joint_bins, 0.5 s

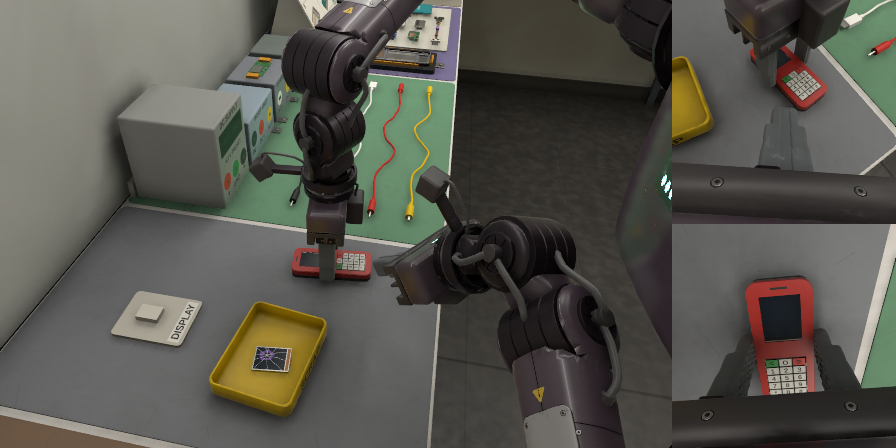R joints 100 59 -121 115 -67 -5 146, 399 -265 20, 0 0 -100, -4 -100 0, 47. L joints 28 14 -88 119 22 -69 28, 325 -187 85, 53 -55 -64, -72 -69 0, 0. Torso joints 696. Base. Camera 376 280 544, 2 -76 -65, -100 -4 1

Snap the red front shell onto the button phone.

130 129 130 130 125 129 129 87 129 129 126 129 130 128 128 1 129 128 128 128
